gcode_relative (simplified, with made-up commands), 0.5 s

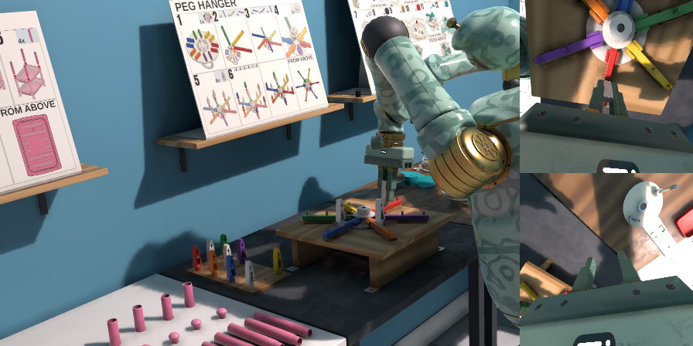R 467 -263 191, 1 -1 -100, -54 -84 0, 40. L 445 6 134, 1 19 -98, 100 -3 1, 11. Base. Camera -442 1325 610, 68 -69 -24, -72 -69 -9

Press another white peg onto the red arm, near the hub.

T2 G91 G1 X-0.5 Y-0.5 Z11.5 A0.0 B0.0 C0.0 S0.0
